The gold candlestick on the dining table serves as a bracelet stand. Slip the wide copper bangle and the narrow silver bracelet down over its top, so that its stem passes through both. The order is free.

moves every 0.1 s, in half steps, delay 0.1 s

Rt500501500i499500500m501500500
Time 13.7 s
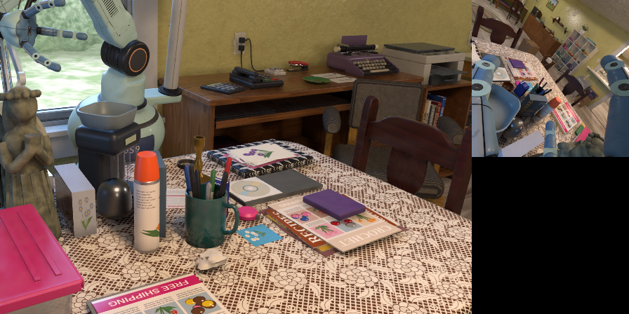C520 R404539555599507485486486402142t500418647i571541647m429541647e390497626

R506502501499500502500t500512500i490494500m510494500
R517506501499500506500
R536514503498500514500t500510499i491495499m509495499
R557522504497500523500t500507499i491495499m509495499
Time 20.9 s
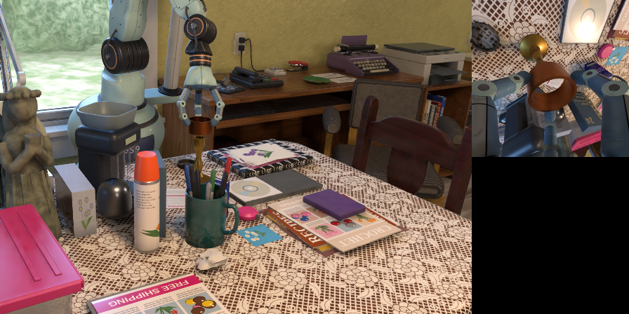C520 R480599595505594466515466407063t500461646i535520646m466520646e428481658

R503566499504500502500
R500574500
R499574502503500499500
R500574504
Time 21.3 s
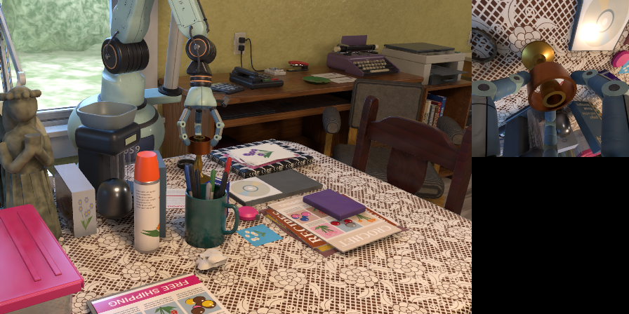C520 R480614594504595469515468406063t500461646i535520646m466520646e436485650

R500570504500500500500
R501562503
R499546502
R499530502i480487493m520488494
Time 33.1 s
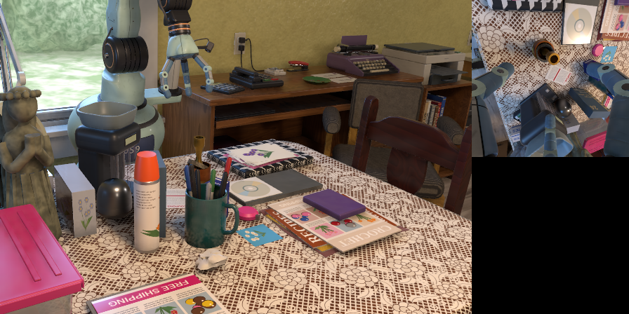C520 R470579602520595476508474404110t500437647i554531646m446531646e411476677

hold
hold
hold
hold
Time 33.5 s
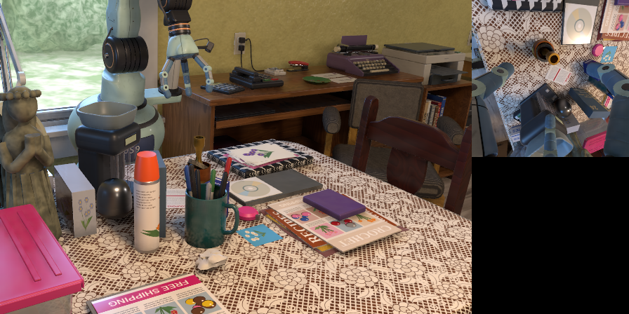C520 R470579602520595476508474404110t500437647i554531646m446531646e411476677

hold
hold
hold
hold
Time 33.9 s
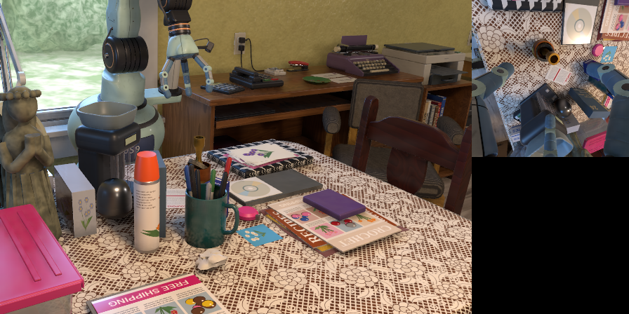C520 R470579602520595476508474404110t500437647i554531647m446531646e411476677

hold
hold
hold
hold
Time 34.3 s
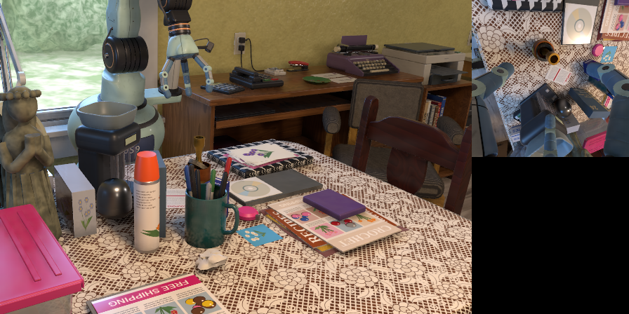C520 R470579602520595476508474404110t500437647i554531646m446531646e411476677

hold
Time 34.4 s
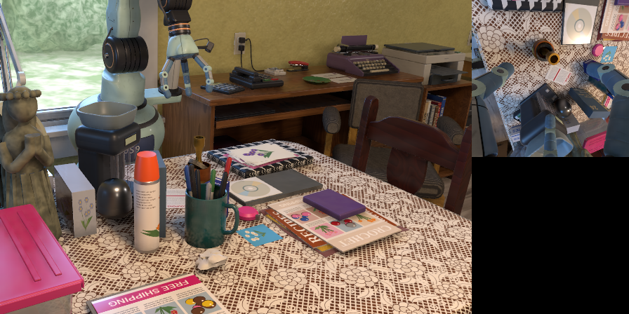C520 R470579602520595476508474404110t500437647i554531646m446531646e411476677

hold
hold
hold
hold
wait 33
done
